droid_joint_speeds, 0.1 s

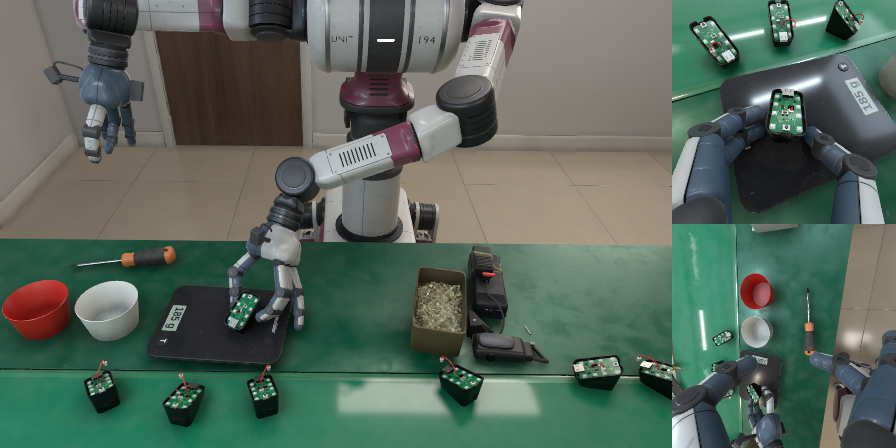R joints 135 89 67 120 -101 -92 -157, 469 -495 251, 28 -19 -94, -96 -13 -26, 56, tips 0 -38 134, 23 102 129, 0 36 136, -23 101 131. L joints 85 -14 72 67 37 53 -10, 609 -237 33, 61 -32 -72, -45 -89 2, 44, tips 0 32 145, 23 -31 146, 0 -30 146, -23 -83 142. Torso joints 177. Camera 1249 -93 655, -82 0 -57, -1 100 1

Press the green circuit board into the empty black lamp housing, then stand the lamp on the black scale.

[0.00, 0.00, 0.00, 0.00, 0.00, 0.00, 0.00, 0.55, 0.000, 0.000, 0.000, 0.000, 0.000, 0.000, 0.000, 0.000, 0.000, 0.000, 0.000, 0.000, 0.00, 0.00, 0.00, 0.00, 0.00, 0.00, 0.00, 0.46, 0.000, 0.000, 0.000, 0.000, 0.000, 0.000, 0.000, -0.028, 0.000, 0.000, -0.033, -0.021, 0.000]
